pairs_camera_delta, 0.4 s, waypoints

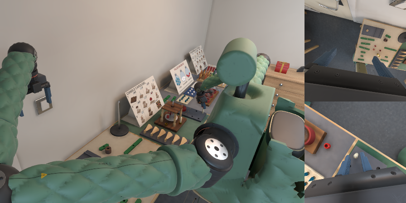R 449 44 1896, 30 77 56, 25 51 -83, 30. L -462 19 858, -6 86 50, 52 -40 76, 110. Base. Camera 1051, 6 -86 -50

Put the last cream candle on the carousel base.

R: position x=-2 y=+22 z=+13 rotation rx=+0.1 ry=+0.0 rz=+0.0 | L: position x=+0 y=+0 z=+0 | base forward=+0 left=+0 turn_left=+0.0
